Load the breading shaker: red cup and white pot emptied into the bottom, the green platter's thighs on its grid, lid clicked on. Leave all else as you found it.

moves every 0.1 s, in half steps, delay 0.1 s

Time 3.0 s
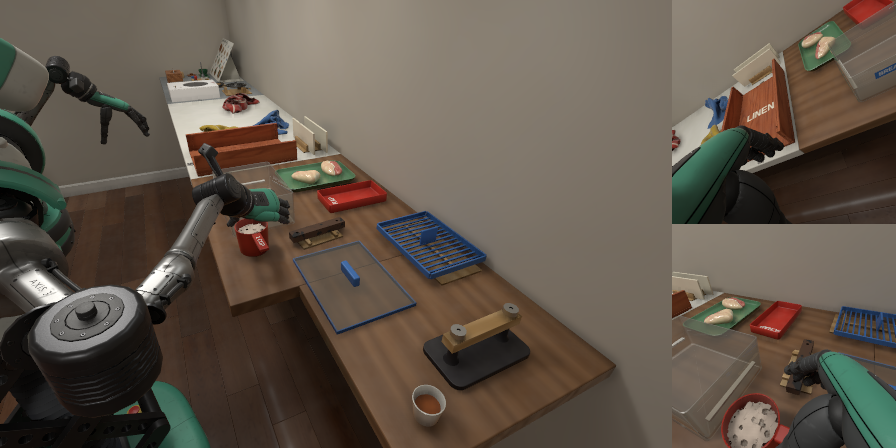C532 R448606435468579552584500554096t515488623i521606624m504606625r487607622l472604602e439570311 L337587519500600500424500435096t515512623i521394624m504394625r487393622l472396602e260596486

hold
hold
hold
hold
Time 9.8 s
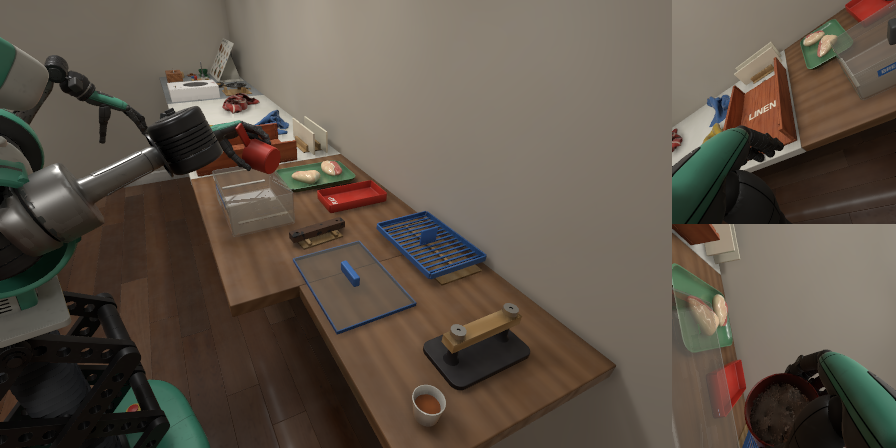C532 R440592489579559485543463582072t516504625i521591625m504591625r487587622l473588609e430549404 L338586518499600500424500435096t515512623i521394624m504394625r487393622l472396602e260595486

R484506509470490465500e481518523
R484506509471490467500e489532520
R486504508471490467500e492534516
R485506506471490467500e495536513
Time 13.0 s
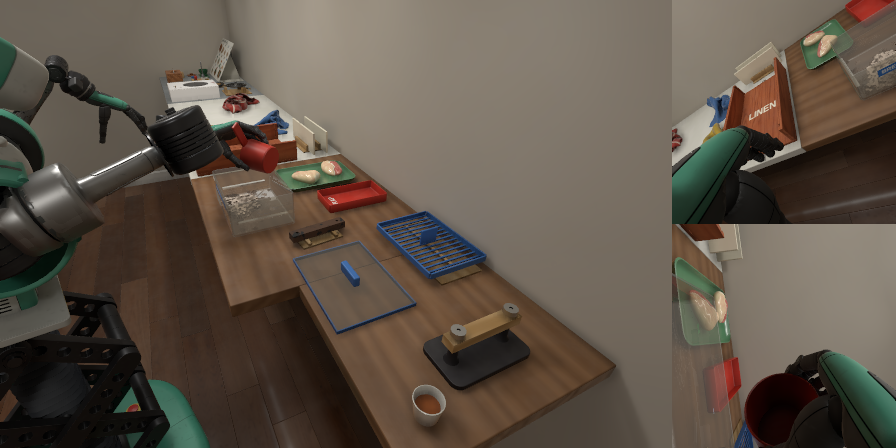C532 R441589483572568488550460577072t516504625i521591625m504591625r487587622l473588609e437547394 L338586518499600500424500435096t515512623i521394624m504394625r487393622l472396602e260595485

R509488407541514550500
R511492407540516548500
R510496405540516548500
R510500405540516548500
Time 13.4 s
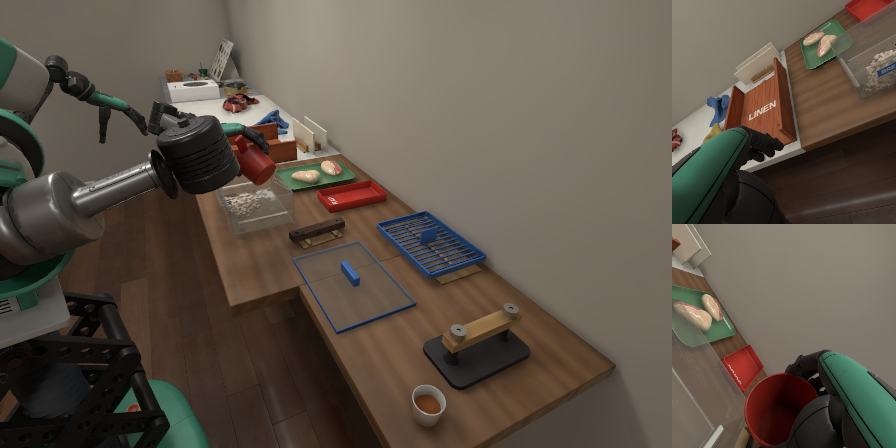C532 R441588466544590506571461559072t516504625i521591625m504591625r487587622l473588609e449550371 L338586518499600500424500435096t515512623i521394624m504394625r487393622l472396602e260596486

R509508409540516548500
R509520418540514548500
R509544438540510548500
R510566457537504547500
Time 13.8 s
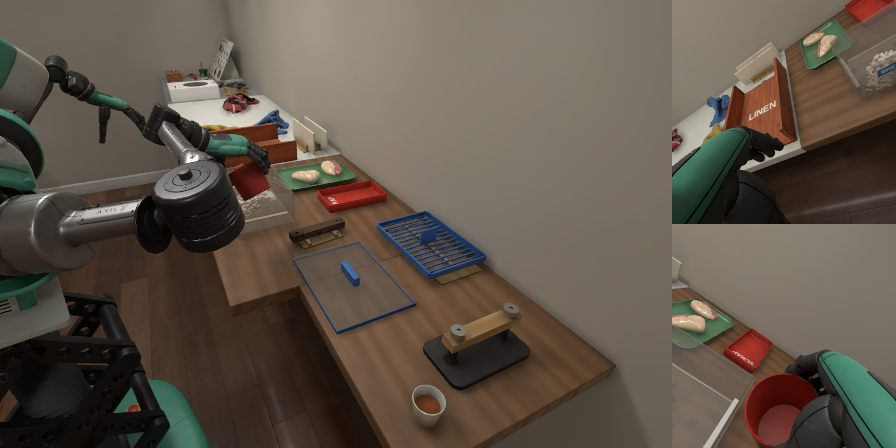C532 R442590449514594530587474541072t516504625i521591625m504591625r487587622l473588609e452560345 L338586518499600500424500435096t515512623i521394624m504394625r487393622l472396602e260596486

R511582474531492548500
R509588481525478544500
R509590485521470535500
R508590488518470527500
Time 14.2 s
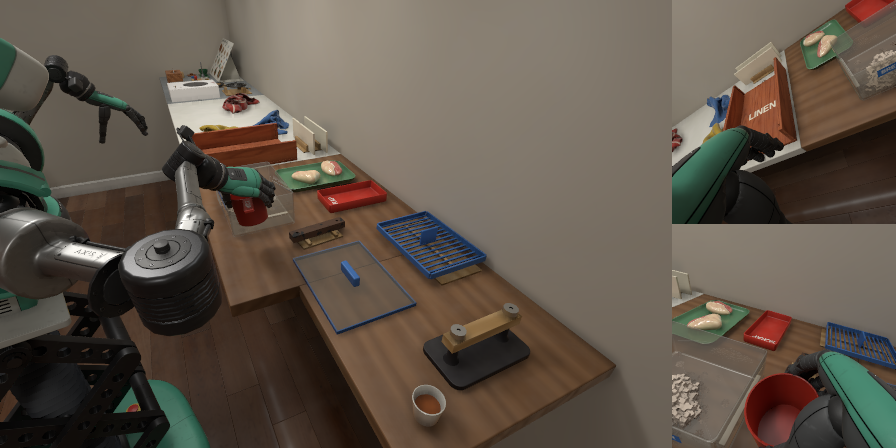C532 R442606445481585549589494545072t516504625i521591625m504591625r487587622l473588609e447570324 L338586518499600500424500435096t515512623i521394624m504394625r487393622l472396602e260596486

R505580491511480517500
R503564497505490507500
R500540500501496502500
R501520502t500518499i499490500m500495499r500498500
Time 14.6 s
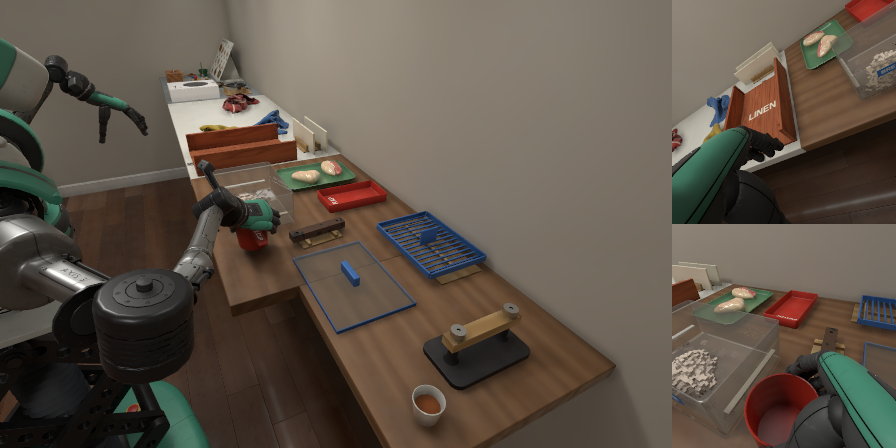C532 R442621444466579551583500555072t516504625i521591625m504591625r487587622l473588609e444574320 L338586518499600500424500435096t515512623i521394624m504394625r487393622l472396602e260596486

R500508500t500506500i500497500m500498500r500499500
R500506500t500499500i500501500m500501500r500501500
Rt500499500i500501500m500501500r500502500l500502500
Rt500499500i500502500m500502500r500502500
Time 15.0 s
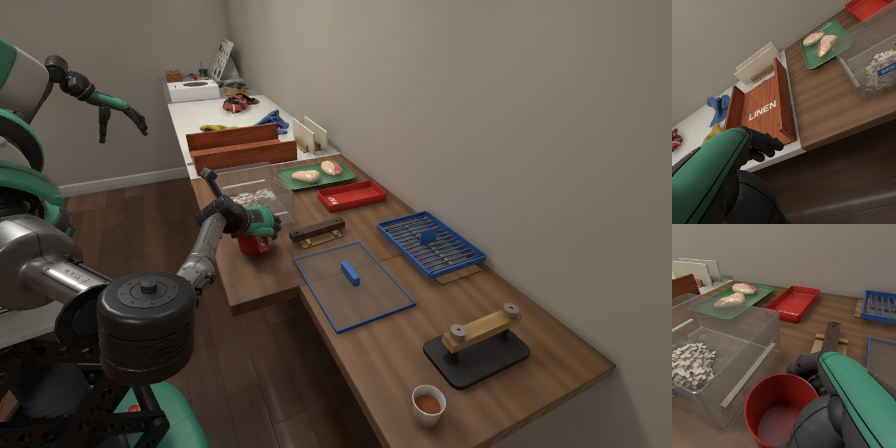C532 R442623444466579551583500555075t516502624i521592625m504592625r487588622l472588609e444574320 L338586518499600500424500435096t515512623i521394624m504394625r487393622l472396602e260596486

Rt500498500i500502500m500503500r500503500
Rt500494500i500506500m500506500r500507500l500506498
Rt500490500i500507501m500510500r500513500l501509496
Rt500489499i500510499m500510500r500515500l500513494
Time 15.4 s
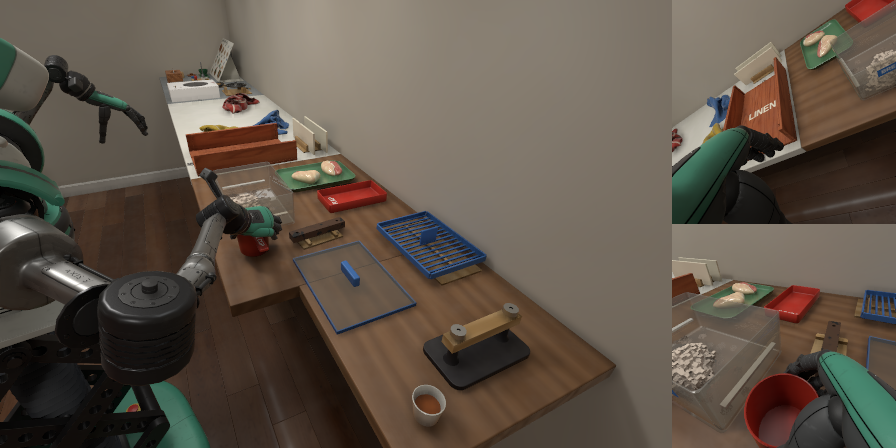C532 R442623444466579551583500555085t516497624i521597625m504598625r487594622l473593608e445574320 L338586518499600500424500435096t515512623i521394624m504394625r487393622l472396602e260596486

Rm500507500
Ri500503499
hold
R499498498
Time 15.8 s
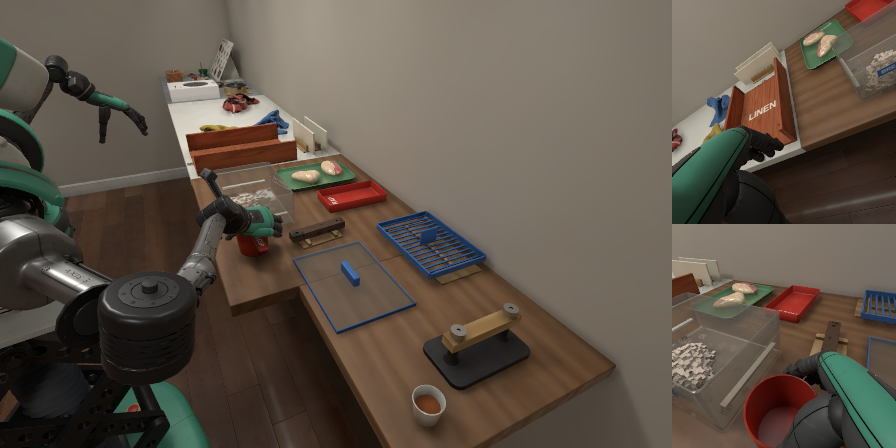C532 R442623444466579551583500555096t516489623i521604625m504606626r487607622l472604603e445574320 L338586518499600500424500435096t515512623i521394624m504394625r487393622l472396602e260596486

R502490495
R506478489
R515456479
R525438466500506500500t499502501i500497501m500497500r501496500l500497501
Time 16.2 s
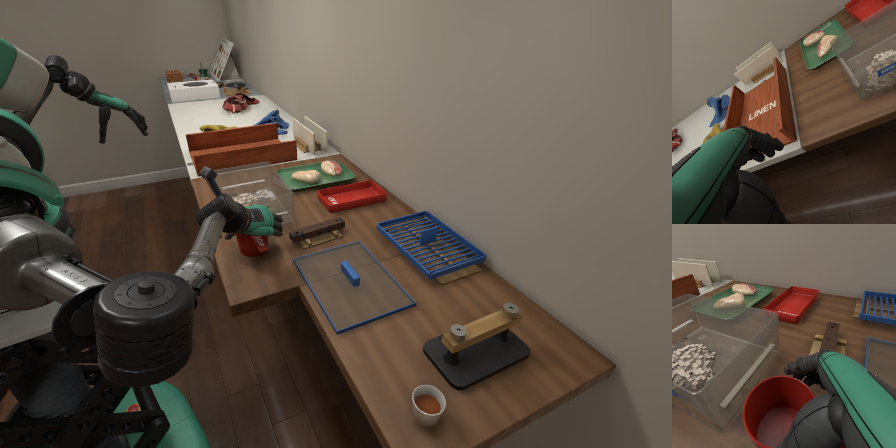C532 R443620442466579551583500555096t516488623i521606624m504606626r487607622l472604603e443572318 L338586518499600500424500435096t515512623i521394624m504394625r487393622l472396602e260596486

R540428451500516500500t499508501i500491501m500491500r501491500l500493504
R553432434500530500500t500512501i500489501m500488500r500489500l500496502
R569450421498544501500t500504501i500499500m500501500r500495500l499499501
R578472413498554501500t500509502i500497501m500501500r500497500l500498501
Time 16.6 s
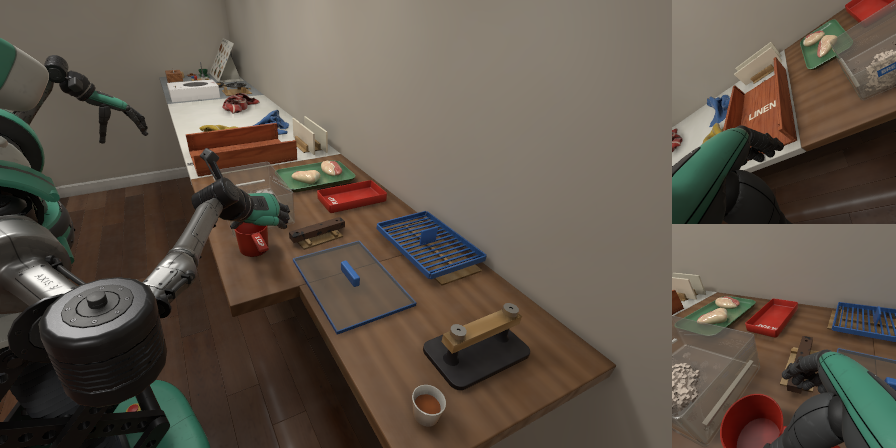C532 R452607432474579556591500542084t515497624i521595626m504596626r488597622l473598606e436568307 L338586518499600500424500435096t515512623i521394624m504394625r487393622l472396602e260596486

R585488408498558501500t500499500i500497500m500496500r500497500
R587496407498560501500i500497500m500496500l500498501
R587500407499560498500t500497498i500499499m500496500
R586502405499560498500t500502499
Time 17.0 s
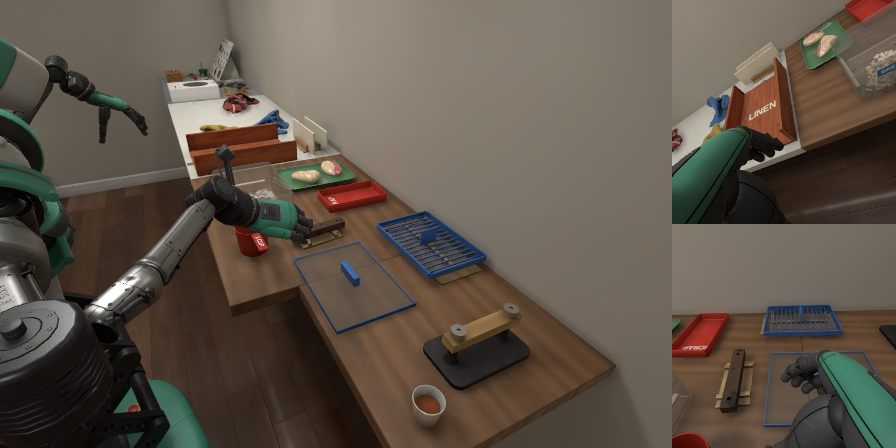C532 R470604414497580560600501504082t515498625i521594626m504596626r488594622l472595607e428566299 L338586518499600500424500435096t515512623i521394624m504394625r487393622l472396602e260596486

R583502402497562499500t500503501e480502483
R579500399498562501500t500512501i500494501m500495500e486504487
R574500397498562501500t500501500i499500500m500499500e489502489
R570496394498560501500i500502500e492500490
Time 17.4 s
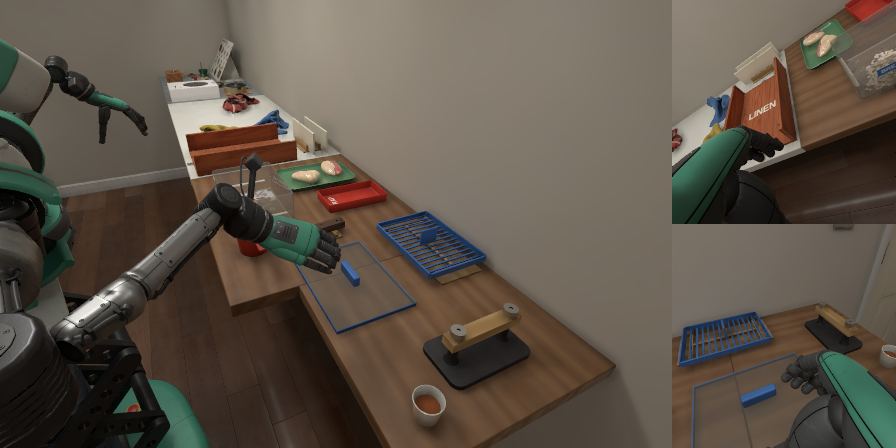C532 R488604394522580556593501462071t515505625i521590626m504592626r488594622l472595607e424566295 L338586518499600500424500435096t515512623i521394624m504394625r487393622l472396602e260596486

R565500392498560501500
R564502390498560501500
R560500390498562501500
R555498388498562501500
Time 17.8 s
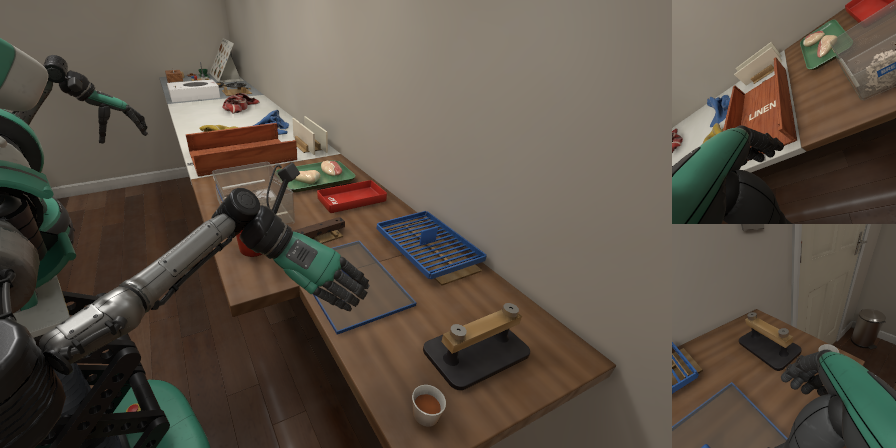C532 R502604371542581541569501428077t515501625i521593626m504593626r488594622l472595607e423566295 L338586518499600500424500435096t515512623i521394624m504394625r487393622l472396602e260596486

R545494386498562501500
R539494382498560501500
R534494384498558501500
R531496394498554501500
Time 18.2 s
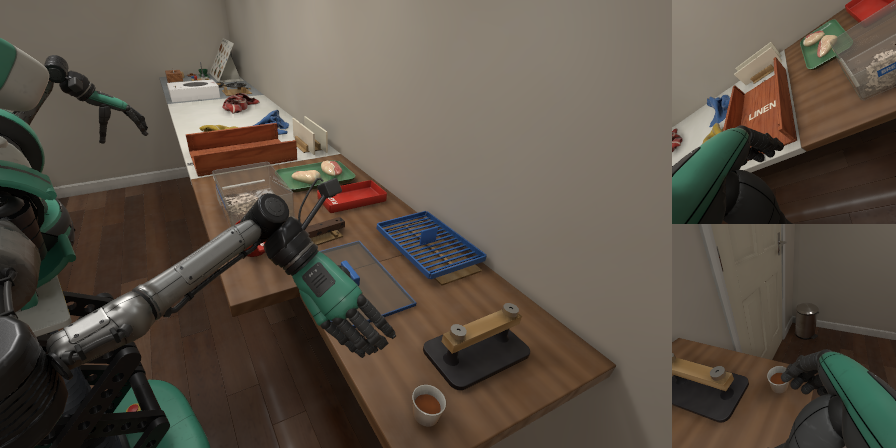C532 R511603347555581520534500406077t515501625i521593626m504593626r488594622l472595607e423566295 L338586518499600500424500435096t515512623i521394624m504394625r487393622l472396602e260596486

R525496420498542501500
R516496450498526501500
R507498475500512500500
hold
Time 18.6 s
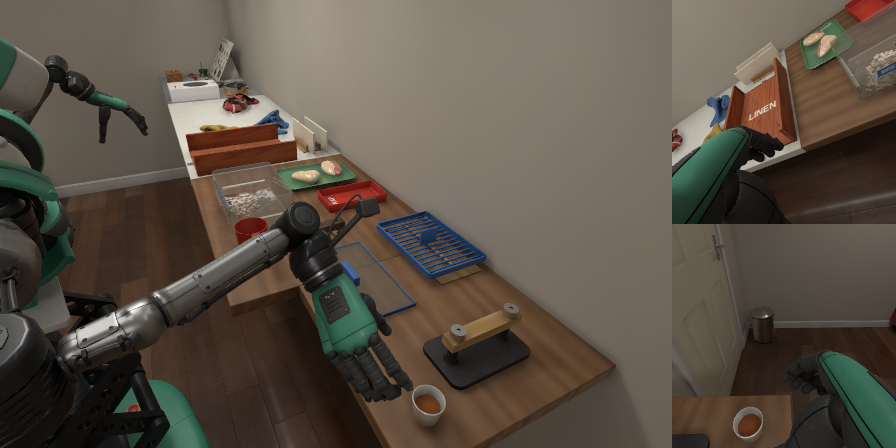C532 R516602332557582505509500400077t515501625i521593626m504593626r488594622l472595607e425566296 L338586518499600500424500435096t515512623i521394624m504394625r487393622l472396602e260596486

hold
hold
R503502501
R509514501
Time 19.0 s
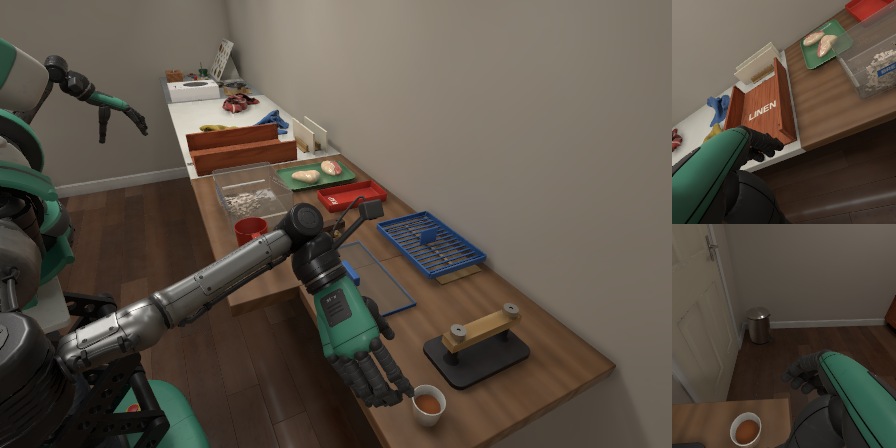C532 R516602331557582505508500400077t515501625i521593626m504593626r488594622l472595607e425566296 L338586518499600500424500435096t515512623i521394624m504394625r487393622l472396602e260596486

R518530501
R531552502498502501500
R543570504
R547580504
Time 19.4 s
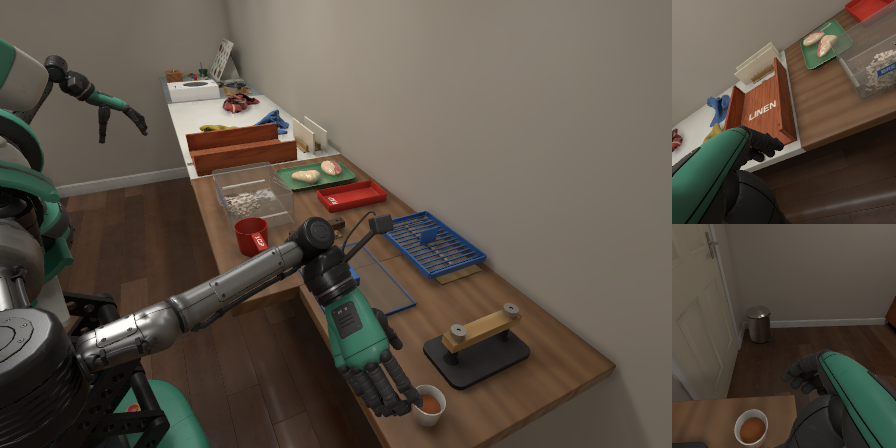C532 R522612332557582504507499400077t515501625i521593626m504593626r488594622l472595607e429567299 L338586518499600500424500435096t515512623i521394624m504394625r487393622l472396602e260596486

R545578503t500501500i500498500m500497500r500498500l500498501
R538570502t500504500i500496500m500495500r500496500l500496502
R531558502i500496500r500496500l500496502
R520540502t500503500i500496500m500495500r500496500l500496501
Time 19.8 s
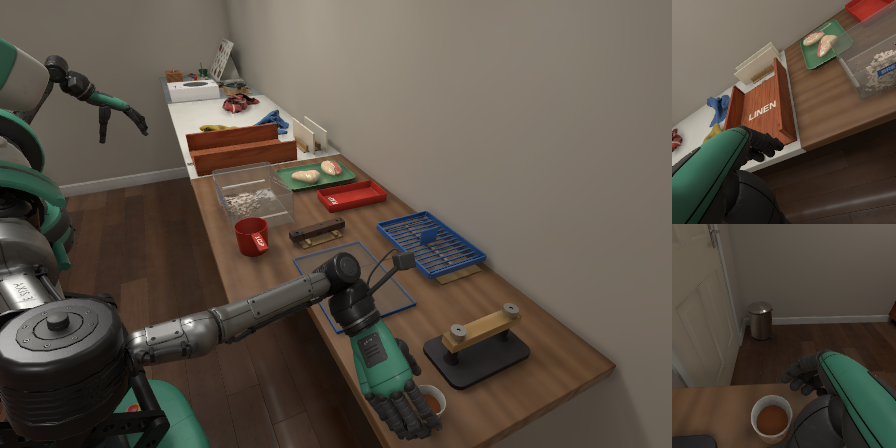C532 R530627332557582504507499400070t515504625i521590626m504589626r488590622l472592608e435570305 L338586518499600500424500435096t515512623i521394624m504394625r487393622l472396602e260596486

R512524502t500503500i500496500m500495500r500495500l500495501
R504510500t500503500i500496500m500495500r500495500l500497500
Rt500503500i500496500m500495500r500495500l500500499
Rt500503500i500496500m500495500r500495500l499502499
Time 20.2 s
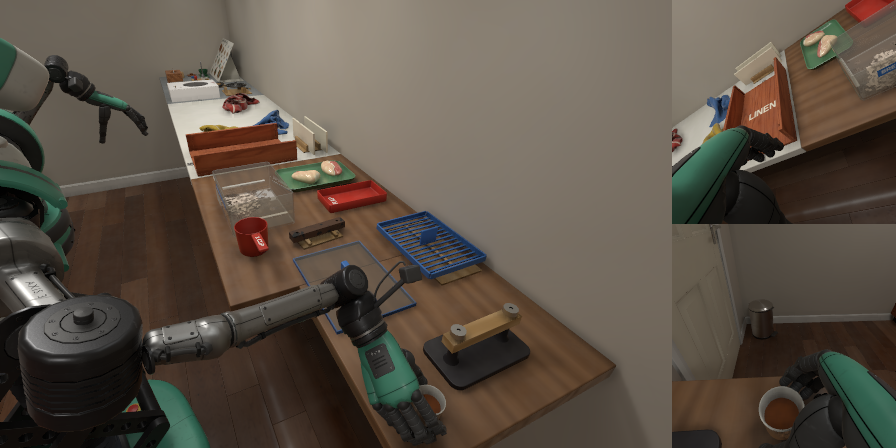C532 R531630332557582504507499400062t515507625i521585626m504583626r488584622l473583611e436571307 L338586518499600500424500435096t515512623i521394624m504394625r487393622l472396602e260596486

Rt500504500i500496500m500495500r500495500l499503498
Rt500504500i500495500m500494500r500495500l499503498
Rt500504500i500495500m500494500r500495500l499505498
Rt500504500i500495500m500494500r500495500l499508498
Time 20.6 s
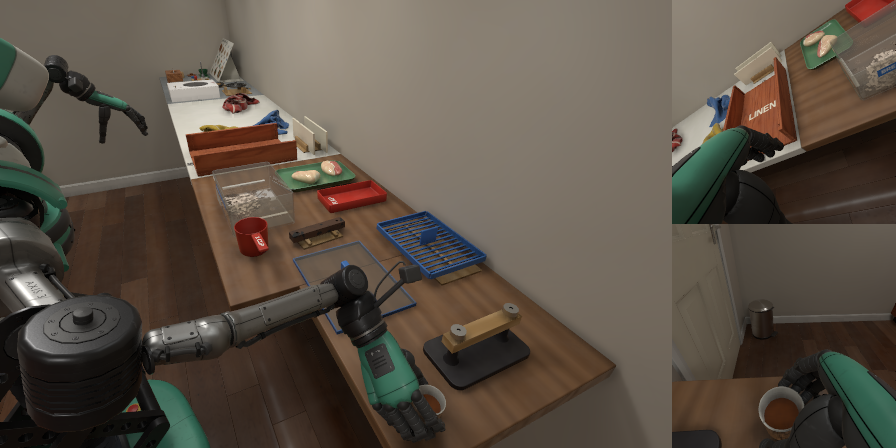C532 R531630332557582504507499400050t515512625i521579626m504575626r488578622l473583611e436571307 L338586518499600500424500435096t515512623i521394624m504394625r487393622l472396602e260596486

Rt500504500i500495500m500494500r500495500
Rt500505500i500494500m500494500r500495500
Rt500500499i500494500m500499500r500495500
Ri500494500r500495500
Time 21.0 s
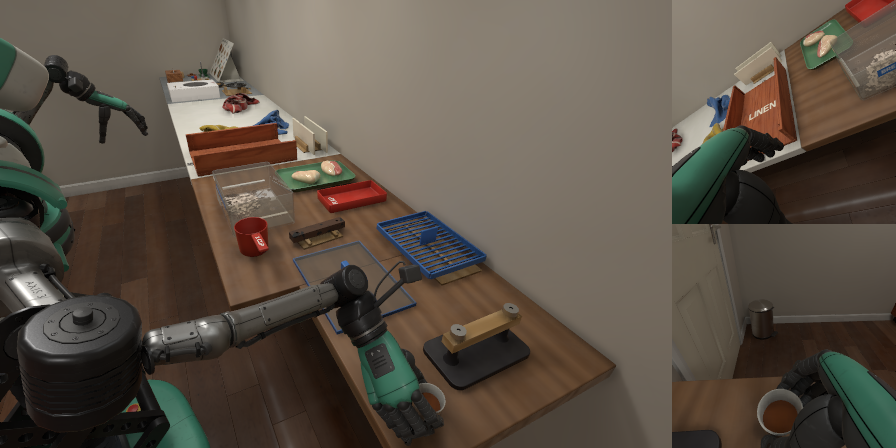C532 R531630332557582504507499400042t515514625i521572626m504571626r488571622l472590609e436571307 L338586518499600500424500435096t515512623i521394624m504394625r487393622l472396602e260596486

Ri500494500m500500499r500494500
Rt500505500i500498499m500497499r500495500
R500494500t501511500i500498499m500496499
R500484500t501516499i500495499m500496499
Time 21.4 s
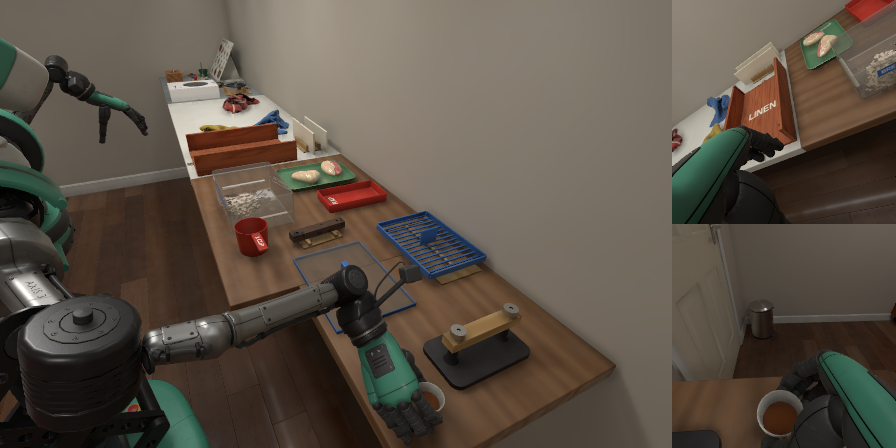C532 R531630332557582504507499400041t515514624i521570625m504570625r488565622l472590609e436571307 L338586518499600500424500435096t515512623i521394624m504394625r487393622l472396602e260596486

R496464506500496500500i500494499m500496499
R486442519498492501500t501514498i500491498m500494498r500498500
R475428539498484501500t501513498m500493498
R465422560496474500500i499491498
